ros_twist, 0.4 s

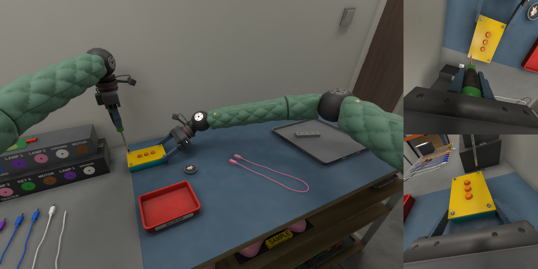R 911 26 33, 13 87 -47, 99 -16 -1, 100. L 970 155 186, 0 0 -100, -99 10 0, 29. Base. Camera 267 210 487, 74 -44 -51, -53 -85 -4

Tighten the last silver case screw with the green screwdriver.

right_twist: {linear: {x: 0.000, y: 0.000, z: 0.000}, angular: {x: 0.00, y: 0.00, z: 0.00}}
right_gripper: {position: 0.088}
left_twist: {linear: {x: -0.014, y: -0.005, z: 0.000}, angular: {x: 0.01, y: 0.00, z: 1.98}}
left_gripper: {position: 0.010}
cmd_vel: {linear: {x: 0.000, y: 0.000}, angular: {z: 0.000}}
